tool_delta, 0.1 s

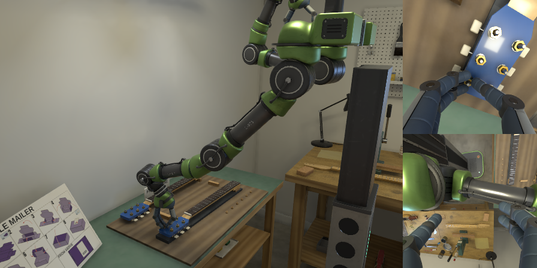R 435 -75 1463, 12 98 -13, -83 17 54, 90, tips 0 -54 146, 12 53 147, -12 53 147. L -153 746 1211, -1 100 1, 96 1 -27, 1, tips 0 10 145, 12 -7 146, -12 -8 146. Base. Camera 1672, 0 27 96, 100 -1 0

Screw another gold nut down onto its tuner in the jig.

R500500500500500500501t500500500i500500500m500500500 L498499500499499582499t500494498i500503499m500503499 B500500500
